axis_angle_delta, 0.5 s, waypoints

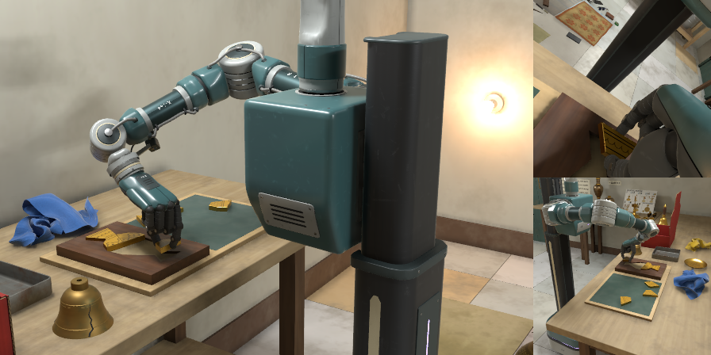R 392 30 64, -8 -2 -100, -99 -7 8, 14, tips 15 27 124, 16 67 125, 7 45 63, -10 43 56, -22 42 51. Base. Camera -559 895 571, 60 -75 -29, -78 -63 -1

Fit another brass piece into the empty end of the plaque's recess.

position: 0.2 -0.1 -0.5; rotation: 0.00 -0.71 -0.71 1.0; gripper: 0.0; thumb: 0.1 1.0 -0.2; index: 0.1 -1.0 -0.2; middle: 0.0 0.0 0.0; ring: 0.0 -0.1 0.0; little: 0.0 0.0 0.0
